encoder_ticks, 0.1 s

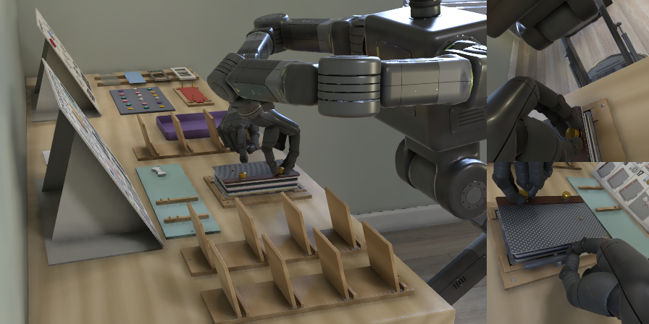R joints 90 67 -93 128 -93 42 -161, 380 -130 16, -21 24 -95, 69 72 2, 0, tips 33 78 94, 29 110 121, 5 40 64, -10 37 59, -22 38 55. L joints 104 21 -99 94 132 -87 -99, 372 34 50, 0 -1 -100, 98 22 0, 7, tips 16 -34 124, 25 -56 126, 5 -56 125, -10 -42 56, -22 -42 51. Torso joints 191. Base. Camera 825 1295 531, -27 -90 -33, -96 29 0
3069,2806,995,3504,989,2527,212,0,33,78,94,29,110,121,5,40,64,-10,37,59,-22,38,55,3236,2291,920,3120,3546,1061,922,7,16,-34,124,25,-56,126,5,-56,125,-10,-42,56,-22,-42,51,191,0,0,2048

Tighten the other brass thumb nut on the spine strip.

3071,2803,993,3503,986,2537,219,0,32,78,94,25,104,124,5,40,64,-10,37,59,-22,38,55,3238,2207,920,3074,3513,919,728,0,15,-46,120,22,-48,123,5,-50,122,-10,-43,56,-21,-41,52,190,0,0,2048
